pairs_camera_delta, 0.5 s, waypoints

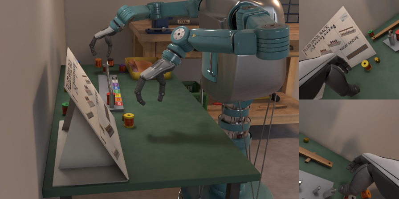R -232 -220 1815, -10 93 35, -98 -15 13, 51, tips 15 14 125, 21 80 126, 4 80 126. L 4 -2 1250, -3 94 34, 90 -13 43, 51, tips 15 -14 124, 21 -80 125, 4 -80 125. Base. Camera 535, 3 -94 -34

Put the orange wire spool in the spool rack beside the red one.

R: position x=-35 y=-42 z=+154 rotation rx=-0.5 ry=+15.5 rz=+5.5 thumb thumb_x=+0 thumb_y=+0 thumb_z=+0 index index_x=+0 index_y=+0 index_z=+0 middle middle_x=+0 middle_y=+0 middle_z=+0 | L: position x=+0 y=+0 z=+0 grip=+1 thumb thumb_x=+0 thumb_y=+0 thumb_z=+0 index index_x=+0 index_y=+0 index_z=+0 middle middle_x=+0 middle_y=+0 middle_z=+0 | base forward=+0 left=+0 turn_left=+0.0
